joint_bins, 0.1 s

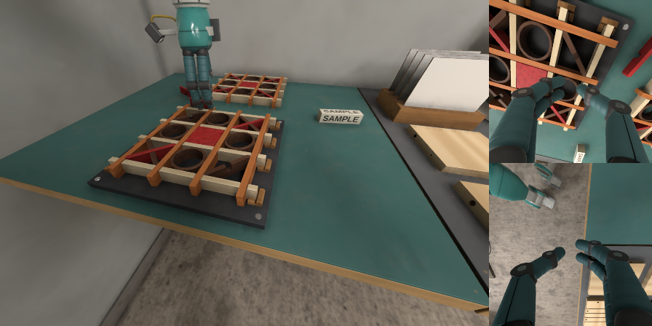R joints 87 53 -76 130 85 -84 64, 313 -101 919, 0 1 -100, 86 51 0, 15, tips 0 -17 145, 12 15 147, -12 16 146. L joints 92 90 -101 112 100 -63 -102, 390 365 894, -3 -6 -100, 75 66 -6, 18, tips 0 18 145, 12 -17 147, -12 -17 147. Torso joints 480. Base. Head 42 42. Camera 170 56 1041, 55 50 -67, 67 -74 0

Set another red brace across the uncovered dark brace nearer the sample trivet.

128 128 128 128 128 128 128 31 128 128 128 128 128 128 128 128 128 124 126 131 110 134 125 95 36 128 128 128 128 128 128 128 128 128 128 128 128 128 128 128
